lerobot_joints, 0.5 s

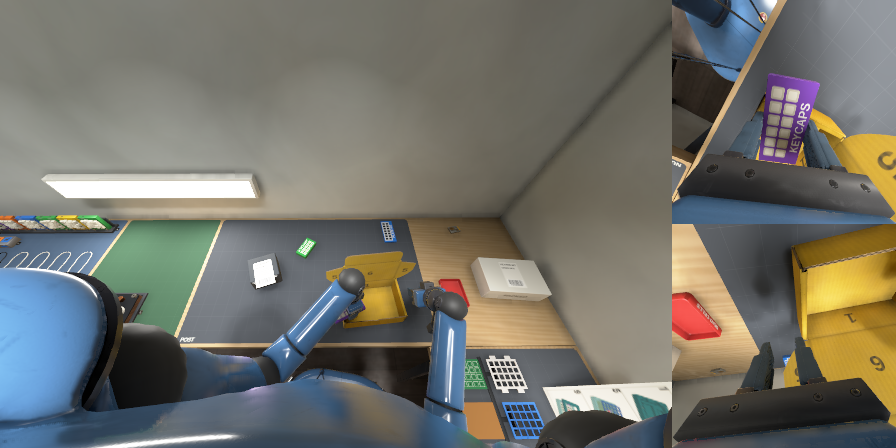R joints 8 -13 113 13 -71 -24, 465 -223 138, 51 14 -85, -27 96 0, 32. L joints -35 1 101 0 -101 -21, 376 12 109, 0 0 -100, 83 56 0, 55. Torso joints 805. Base. Camera 105 12 925, 62 10 -78, 16 -99 0
{"right_j1.pos": 8.1, "right_j2.pos": -12.9, "right_j3.pos": 113.3, "right_j4.pos": 13.0, "right_j5.pos": -71.3, "right_j6.pos": -24.4, "right_grip.pos": 34, "left_j1.pos": -34.5, "left_j2.pos": 0.6, "left_j3.pos": 100.5, "left_j4.pos": 0.0, "left_j5.pos": -101.3, "left_j6.pos": -21.3, "left_grip.pos": 58, "t1.pos": 805.1, "forward.pos": 0.0, "left.pos": 0.0, "turn_left.pos": 0.0}

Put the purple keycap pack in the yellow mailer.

{"right_j1.pos": 8.1, "right_j2.pos": -13.0, "right_j3.pos": 113.4, "right_j4.pos": 13.1, "right_j5.pos": -71.3, "right_j6.pos": -24.5, "right_grip.pos": 34, "left_j1.pos": -40.1, "left_j2.pos": 14.6, "left_j3.pos": 82.7, "left_j4.pos": -0.2, "left_j5.pos": -97.4, "left_j6.pos": -34.7, "left_grip.pos": 56, "t1.pos": 805.1, "forward.pos": 0.0, "left.pos": 0.0, "turn_left.pos": 0.0}
